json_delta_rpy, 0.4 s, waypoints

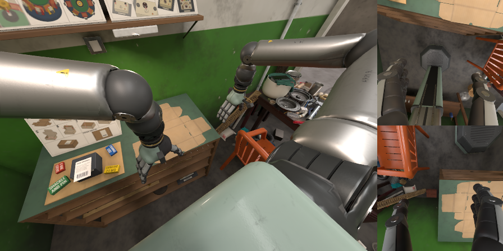R 431 -512 1057, 0 0 -100, 0 100 0, 126, tips 0 -75 145, 23 74 147, 0 74 147, -23 74 147. L 332 -62 1119, 0 0 -100, 0 -100 0, 126, tips 0 76 145, 23 -74 147, 0 -74 147, -23 -74 147. Base. Head -32 49. Camera 121 -42 1539, 56 -34 -76, -52 -85 0

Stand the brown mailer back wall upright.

{"right": {"position": {"x": -0.6, "y": -1.3, "z": -0.2}, "rotation": {"roll": 0.1, "pitch": 0.0, "yaw": 0.0}}, "left": {"position": {"x": -0.8, "y": -1.5, "z": 0.4}, "rotation": {"roll": 0.2, "pitch": 0.0, "yaw": 0.0}}, "base": {"forward": 17.6, "left": -93.8, "turn_left": -3.8}}
